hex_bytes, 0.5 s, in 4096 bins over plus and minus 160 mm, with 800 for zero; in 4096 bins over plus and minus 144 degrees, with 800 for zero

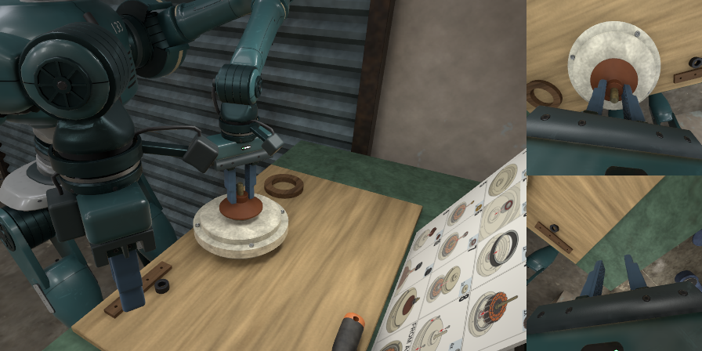R -135 279 278, -1 100 0, 50 0 -87, 34. L -41 383 609, -1 100 1, -87 -1 -49, 27. Base. Camera 1318, 0 49 87, 100 0 0

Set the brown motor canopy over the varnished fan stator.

83777586F7FD80A839B1080B7FA8377FF7FF7FAA62800800800
